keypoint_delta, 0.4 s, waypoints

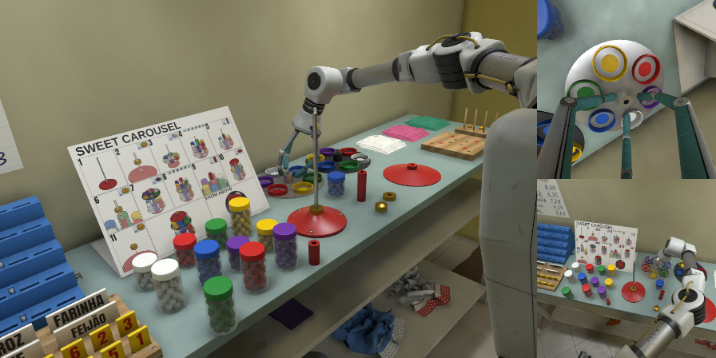R 31 487 1136, -36 93 11, -89 -37 26, 44, tips 0 -28 200, 25 15 199, -24 14 200. Base. Camera 527, -3 41 91, 100 6 0

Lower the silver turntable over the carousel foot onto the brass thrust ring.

R500515500486494503513506496t500509500i493497500m508495500 B500500500
